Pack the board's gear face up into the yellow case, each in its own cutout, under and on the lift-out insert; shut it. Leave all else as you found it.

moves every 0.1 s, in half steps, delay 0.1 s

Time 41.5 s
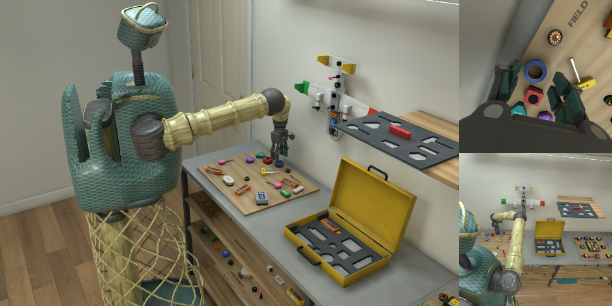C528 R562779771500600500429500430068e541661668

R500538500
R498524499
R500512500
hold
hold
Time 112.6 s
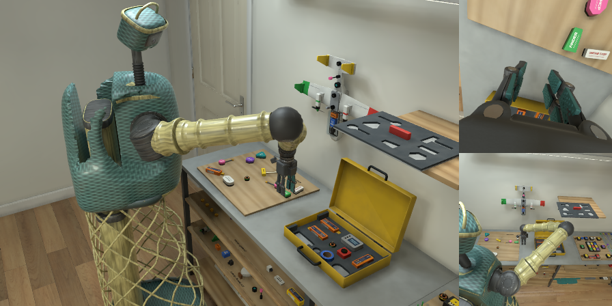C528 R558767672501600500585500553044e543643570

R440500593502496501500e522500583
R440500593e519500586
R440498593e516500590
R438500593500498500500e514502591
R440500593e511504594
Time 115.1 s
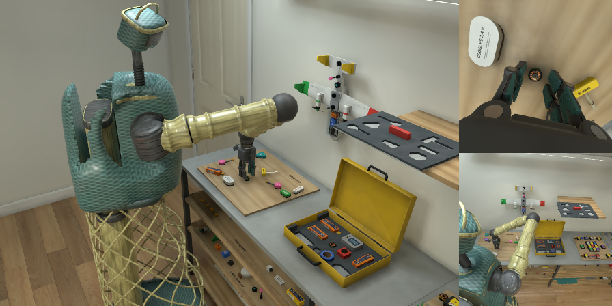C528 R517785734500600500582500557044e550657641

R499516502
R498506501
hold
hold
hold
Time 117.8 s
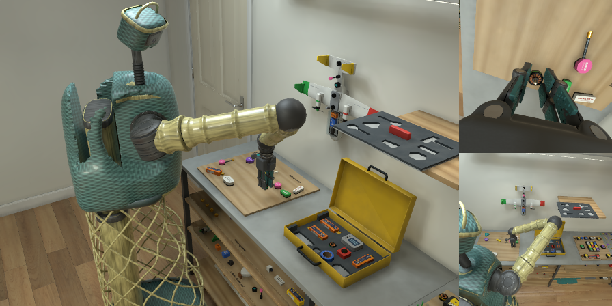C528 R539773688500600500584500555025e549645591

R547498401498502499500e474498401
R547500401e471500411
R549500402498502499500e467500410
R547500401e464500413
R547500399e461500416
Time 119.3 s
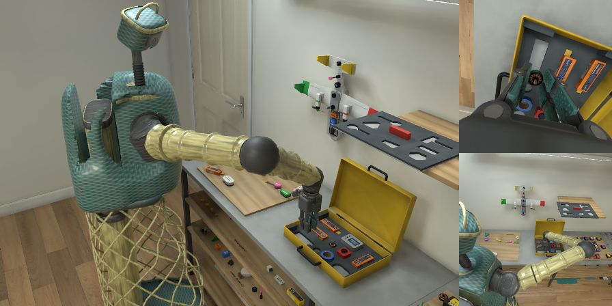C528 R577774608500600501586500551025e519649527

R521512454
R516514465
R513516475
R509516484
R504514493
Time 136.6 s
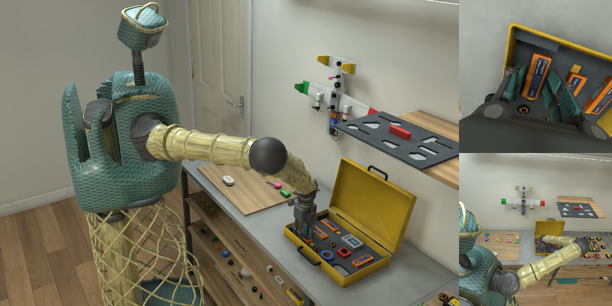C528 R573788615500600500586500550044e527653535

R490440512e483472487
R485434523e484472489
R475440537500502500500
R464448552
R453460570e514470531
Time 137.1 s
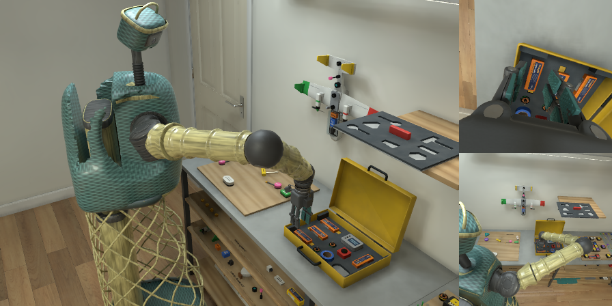C528 R567771622500600500587500550044e524644534

R444472582e525476544
R438482588e532480555
R436490592500502500500e536484562
R435496592e539488574
R434500594e541492576
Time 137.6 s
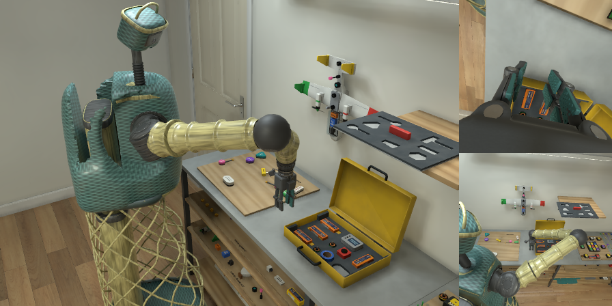C528 R553767643500600500587500549044e531639546

R436500594e541496582
R434500594e538498586
R434498594e535496589
R434500594e533500595
R435500592502502501500e530502598
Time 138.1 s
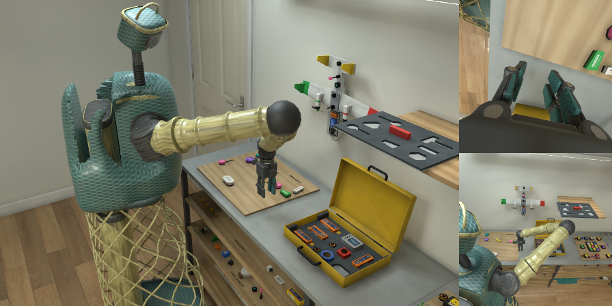C528 R535767668500600499587500549044e541638569

R435500592e527504597
R435500592e523506602
R435500592e518506607
R436498594e513506608
R434500594e511514607
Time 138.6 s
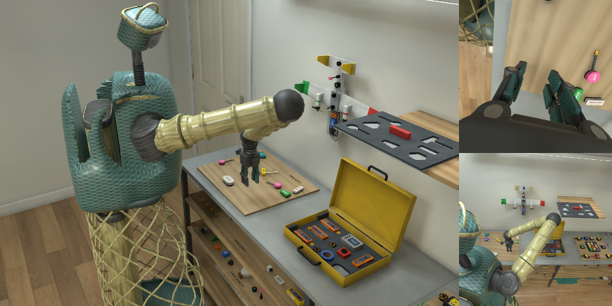C528 R517767692500600500588500548044e548638598

R438502588502502501500e506514604
R439502584e501516600
R445504578e497518591
R451506569e492516585
R458508559e492514573
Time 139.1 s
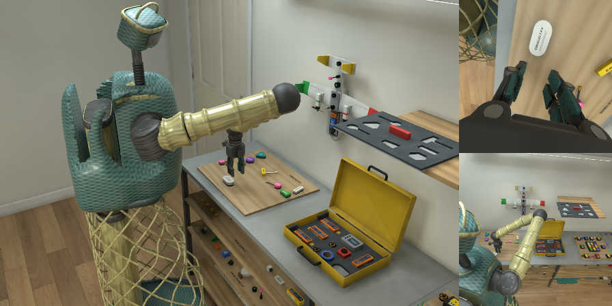C528 R501768715500600500588500547044e549642626

R463512550e493516560
R471514537e495520546
R479514529
R488516520500502500500
R490518512
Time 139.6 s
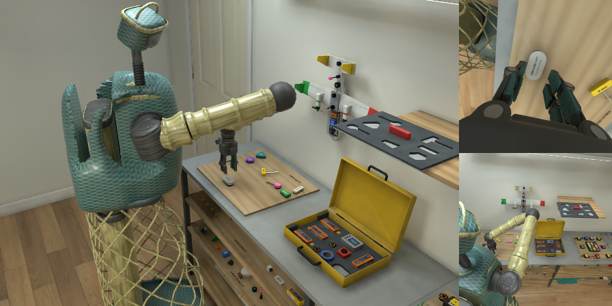C528 R493771726500600500588500547044e548646642

hold
R499504502
hold
hold
R501520498500500500514
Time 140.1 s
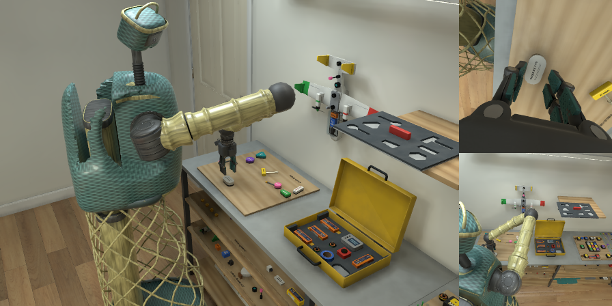C528 R493773727500600500589500546044e547648645

R501542496500502500500e504532507
R501552496e506540508
R502548499e503536511
R498536499e501526511
R498524499
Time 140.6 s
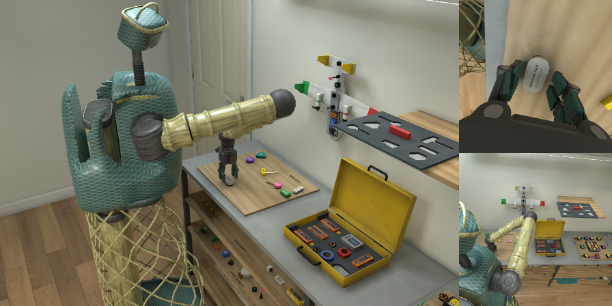C528 R493784727500600500589500546058e548655647

R500512500
hold
R500500500
hold
R500500500500500500460
R500500500500500500460
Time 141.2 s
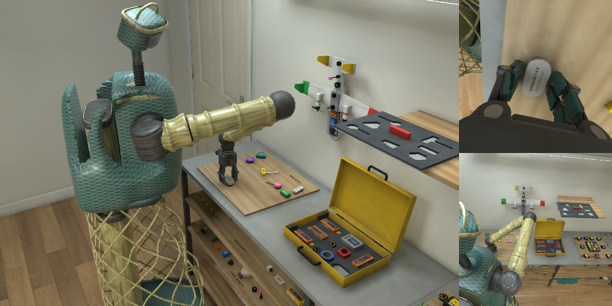C528 R493787727500600500589500546058e548657648

R500500500500500500460
R500500500500500500460
R500496500
R501478498
R504460495e501472482
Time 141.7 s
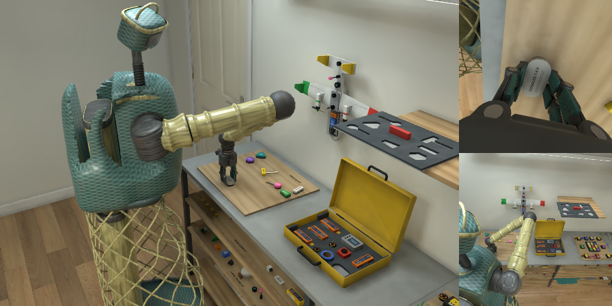C528 R493786726500600500589500546041e548657648

R511454484e503468468
R519458470e504466455
R530464452e507466438
R540470439e510468420
R550478427e507472410
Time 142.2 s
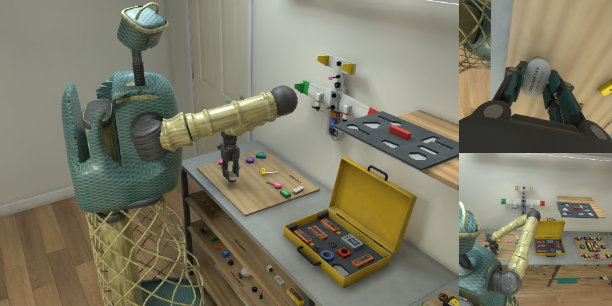C528 R497776720500600500589500546041e549648637

R557486416e506474400
R561490411e503478393
R559496409500498500500e498482396
R559498411e492486396
R559498411e488488395
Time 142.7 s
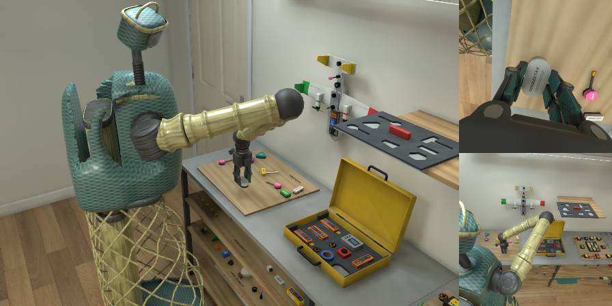C528 R512772698500600501589500546041e550642610

R561500411498500499500e485488398
R563498410e481488399
R561500409e478492402
R559500409498498499500e473492403
R559498411e470494408
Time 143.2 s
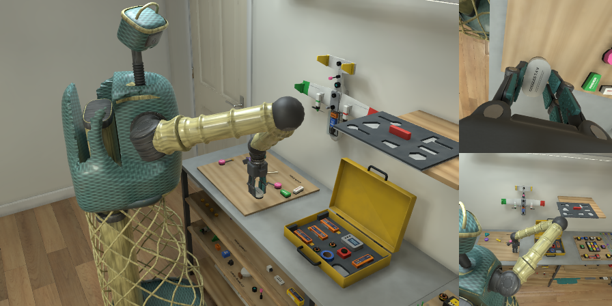C528 R528772674500600501589500546041e546639581

R558498413e467496412
R560498413e466498415
R561500411498498499500e463500417
R559500411e462502423
R559498411e461504426
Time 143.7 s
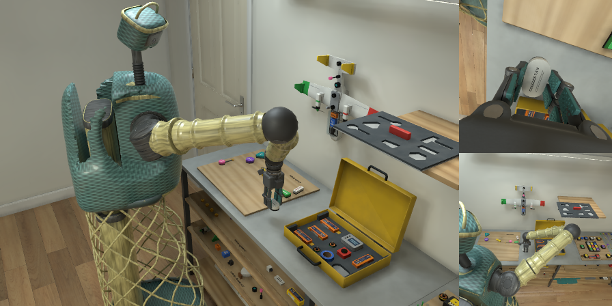C528 R545772649500600500588500548041e536639556

R561496411e459504430
R559500411e460508435
R561500411e461510439
R559498411498498499500e462510443
R558498413e465514448
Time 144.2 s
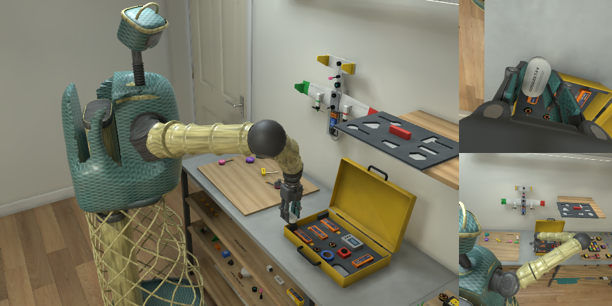C528 R561772625500600501588500548041e525641537

R558498413e466514453
R559498411e466512457
R559498411e471516463
R560498413e476516468
R558500413498498499500e479516473
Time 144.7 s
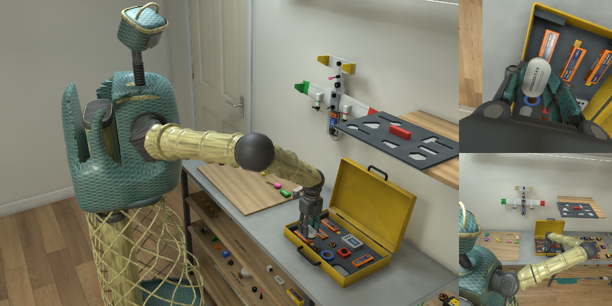C528 R577772601500600500587500549041e516645524

R557500416e483516479
R554500420
R549502429
R543506437
R536508448e496516493
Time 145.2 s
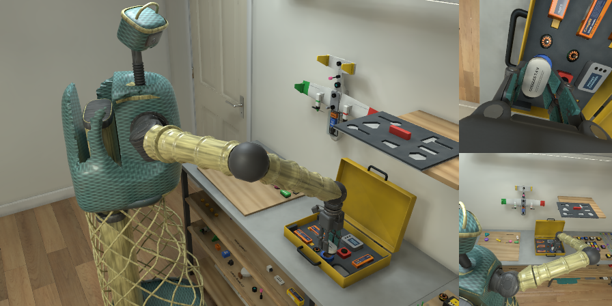C528 R593773578500600500587500550041e512649519

R529508456
R522510465
R518512474
R511516484
R507514491500498500500
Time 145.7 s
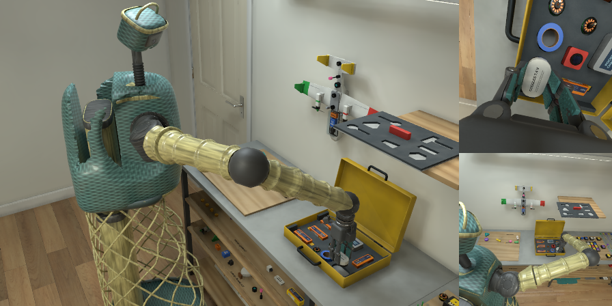C528 R600776567500600500587500550041e512653518

R503508497
hold
hold
hold
hold
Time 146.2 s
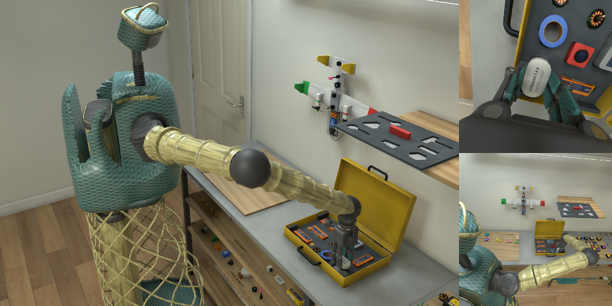C528 R601779565500600500586500550041e513654519

R501500502
R503504503
R503510503
R503514505
R501518502
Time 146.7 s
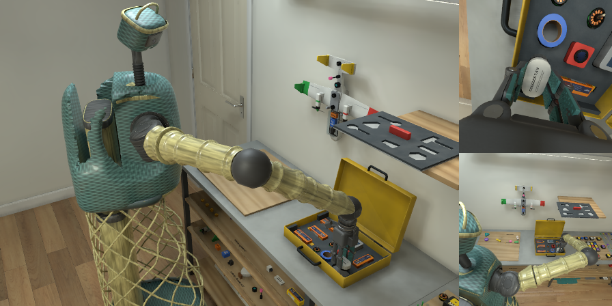C528 R602780566500600500586500550041e514655520

R499522502
R500526500
R499526502e507514504
R499520502e504514501
R498512501
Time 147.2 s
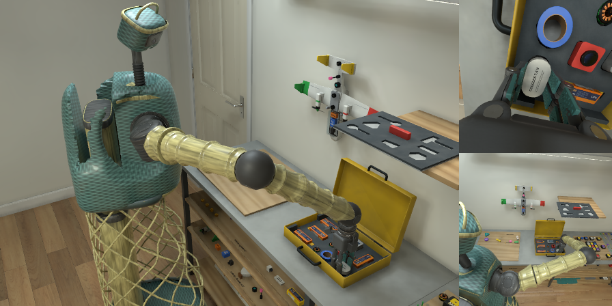C528 R602787566499600500586500550041e517658522

R498506501
hold
hold
R498508501
R498512501
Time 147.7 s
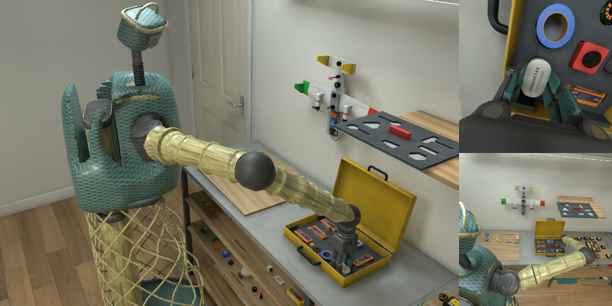C528 R602788566500600500586500550041e517659522

hold
R498508499500500500500
hold
hold
R498504499500500500510
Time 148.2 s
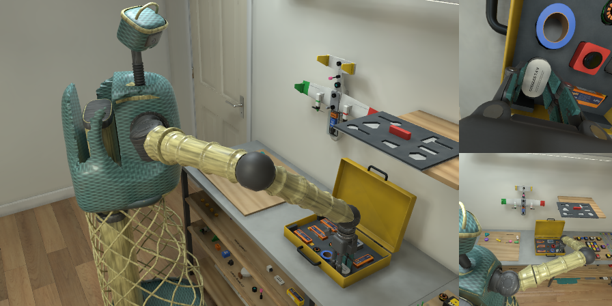C528 R602789566500600500586500550041e517659522

R498496499500500500508
R500476500
R499450502
R494424500e471472477
R488406497e461466470
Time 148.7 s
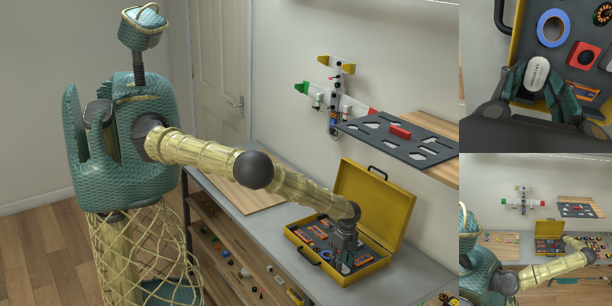C528 R602782566500600500586499550050e515656521

R476398491e450466463
R463398485e438468455
R452402480e427478448
R446404476e425492448
R445406474e420502446
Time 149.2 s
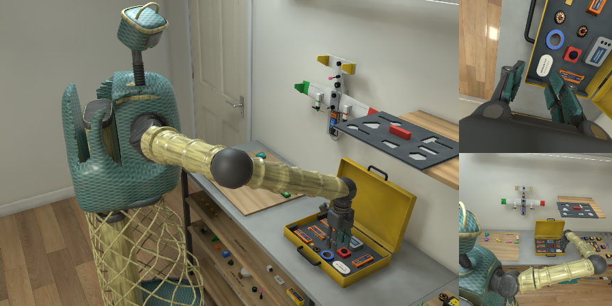C528 R593756562501600500586499551050e500648509

R446406476e424510452
R454402479e434512461
R463398483e446508470
R471392486e457506477
R477390487499502504500e467502484
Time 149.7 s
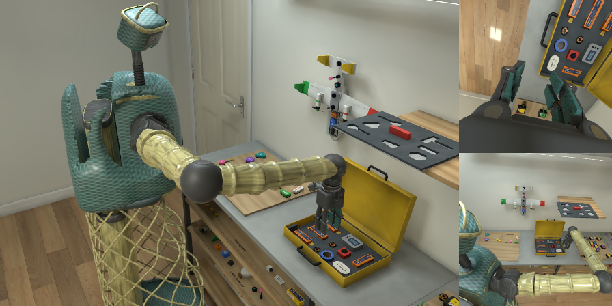C528 R581729556501600500586499551050e480651497

R484390489
R492390492
R497386495
R499386498
R501386498
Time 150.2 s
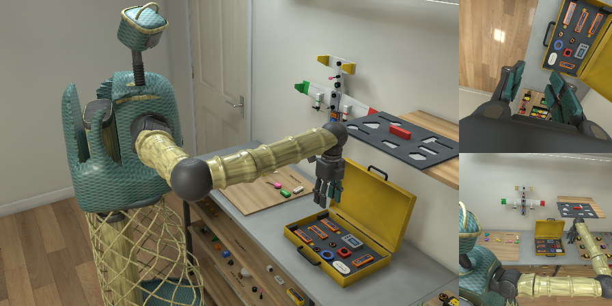C528 R578699553500600500587500550050e473648494

R504386499e506458514
R506388500e506460514
R504390499
R505388497500500500500
R504388499
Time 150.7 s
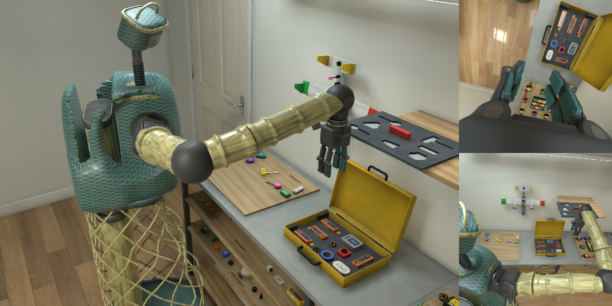C528 R580669552500600500587500550050e474637498

R506394502
R512404503
R526418505e521450535
R537430508e530452540
R552446515e539454546
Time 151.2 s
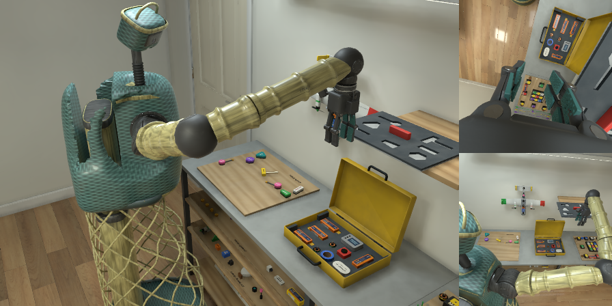C528 R584643552500600500587500550050e477622506

R561458519
R572470525
R582478527
R593490531
R600498530e578482578
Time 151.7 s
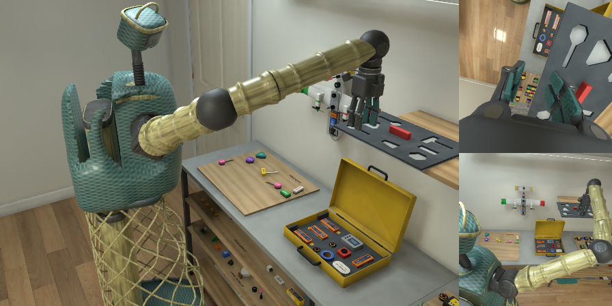C528 R603634557499600501586500550050e491610521

R595504531e576494578
R587504529e570498576
R574504523e562502567
R562502522e552504560
R549502516e542506551
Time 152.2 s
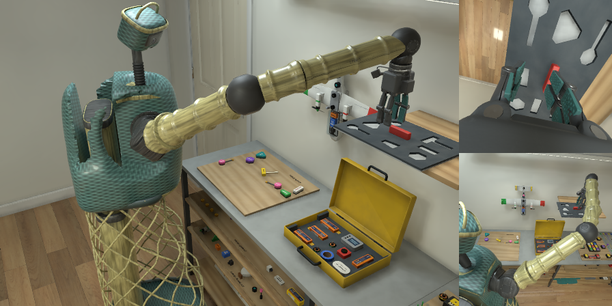C528 R626635564499600501586501550050e511607543

R540502513e534508543
R526502510499500498500e523508527
R517500507
hold
hold
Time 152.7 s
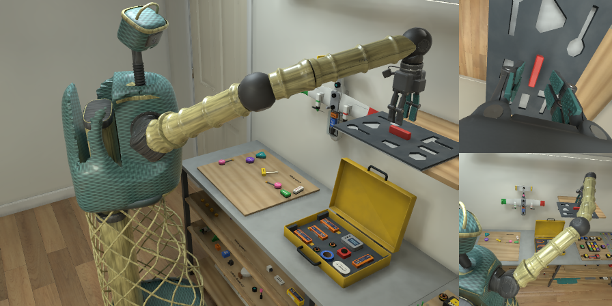C528 R635635567500600500586500550050e519609553

hold
hold
hold
R498500499
hold
R498498499
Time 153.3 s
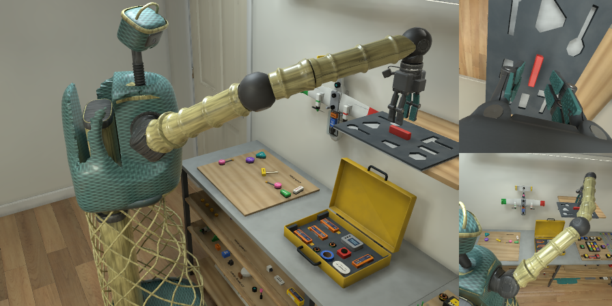C528 R635635567500600500586500550050e519609553

hold
hold
R499516502
R500534500
R501544498
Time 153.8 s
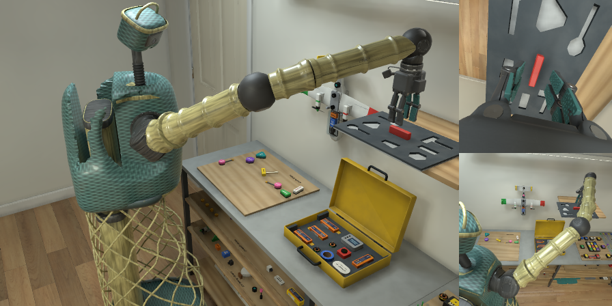C528 R635636567500600500587500550050e519609552

R501542498
R499532502
R499520504
hold
hold
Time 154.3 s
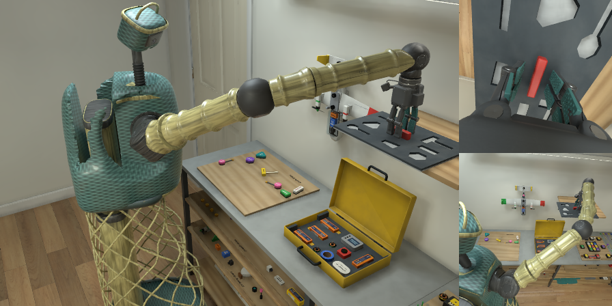C528 R635646566500600500587500550050e518612548

R498498501
hold
R499498502500500500460
R499498502500500500460
R499498502500500500460
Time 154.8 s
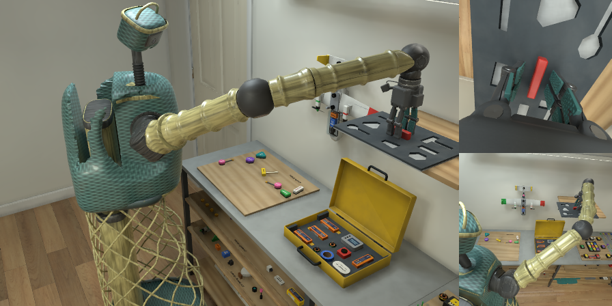C528 R635647566500600500587500550045e518612548

R498498501500500500476
hold
hold
R499496504
R496480505
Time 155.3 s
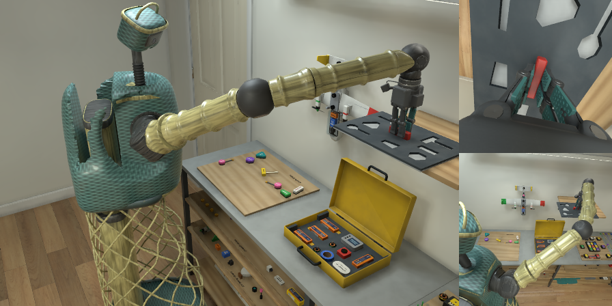C528 R635647566500600500587500550016e518612548

R494464507
R485460517
R474468532
R462478547e478484483
R451484557e470486473
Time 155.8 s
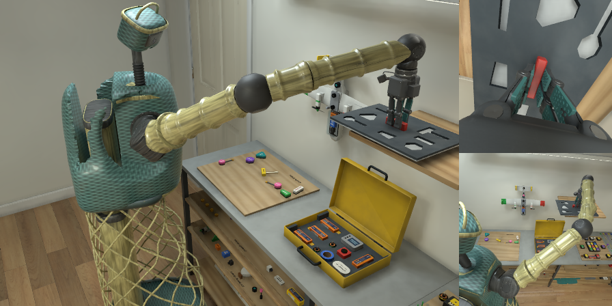C528 R632640571500600500587500550016e517609549

R441492570
R431494580
R427496588
R424494591e469482483
R424496591e475484487
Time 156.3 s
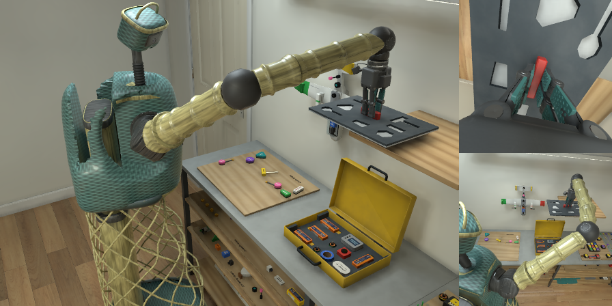C528 R615639591501600500587500550016e507603543

R427496588e477484492
R427496588
R427496588
R427496589
R429496588e489480509
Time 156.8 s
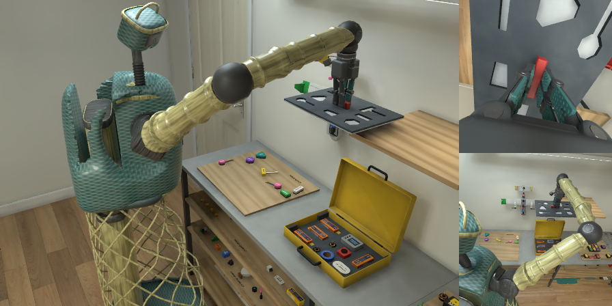C528 R593638616500600500587500550016e500596542

R434498579e491484510
R444502567e493486510
R453516555
R462538545
R472566534
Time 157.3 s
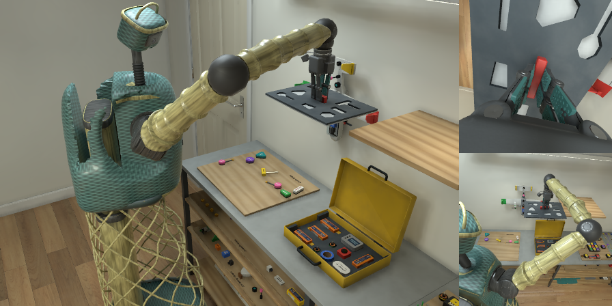C528 R580641632500600499587500550016e498593544

R479588523
R486602513e517530484
R490608506e522536481
R494610500e521536483
R496610499e520534487
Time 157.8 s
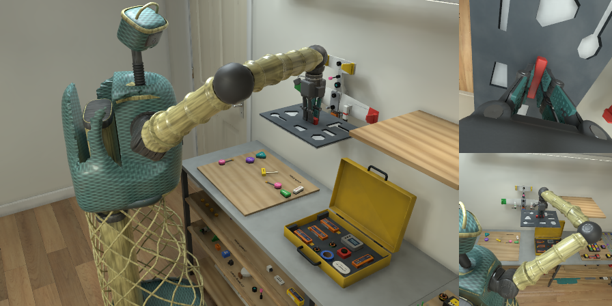C528 R575667636500600500587500550016e502598541

R497608497e522534490
R499608496e523534492
R499608496e524534494
R500608494e526536497
R503606488e526536497
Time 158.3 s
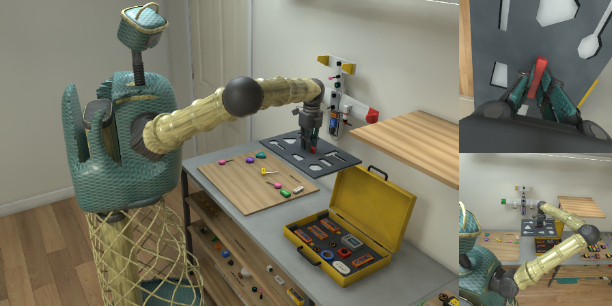C528 R575697635500600500587500550016e508608539

R509606484e526540497
R515604477e526542495
R521602471e524544494
R530596461e521544491
R536590454e519546491
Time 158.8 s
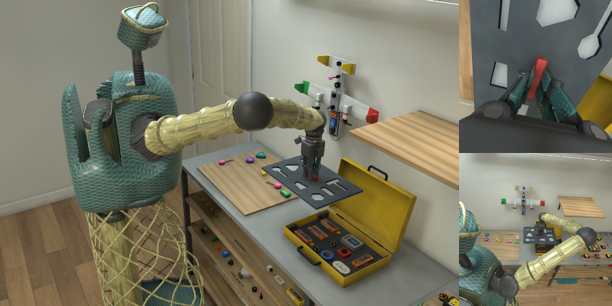C528 R579726629499600500587501550016e516619539

R542582447e516546488
R548576441e514546487
R552568436e512546487
R554562434e511540491
R550558439499500498500e510538493
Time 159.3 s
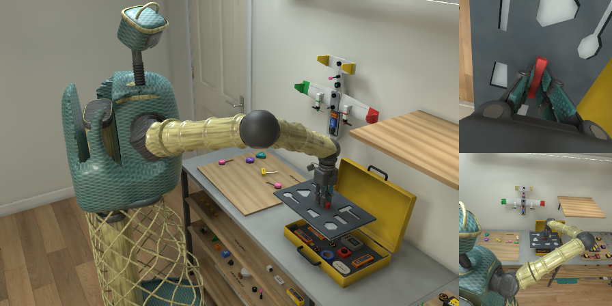C528 R592748613499600500587501550016e520632536

R544554448e512538495
R535552458
R528550466
R521548477
R512546487
